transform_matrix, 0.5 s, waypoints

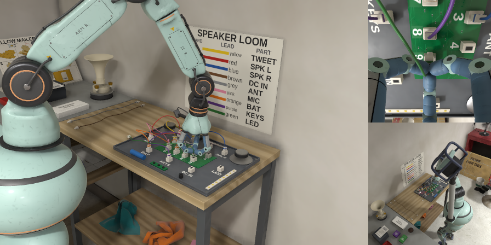R 406 -220 40, 1 9 -100, 87 -49 -4, 3, tips 0 -9 131, 7 4 131, -10 6 131. Base. Camera -412 -900 603, 69 61 -39, 67 -74 2
matrix: 0.496 0.868 0.006 0.406 0.865 -0.494 0.090 -0.220 0.081 -0.040 -0.996 0.040; gripper: 0.003; thumb: 0.000 -0.009 0.131; index: 0.007 0.004 0.131; middle: -0.010 0.006 0.131
base: 0.000 0.000 0.000

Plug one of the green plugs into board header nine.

matrix: 0.496 0.868 0.006 0.406 0.864 -0.495 0.090 -0.224 0.081 -0.039 -0.996 0.041; gripper: 0.000; middle: -0.007 0.004 0.131
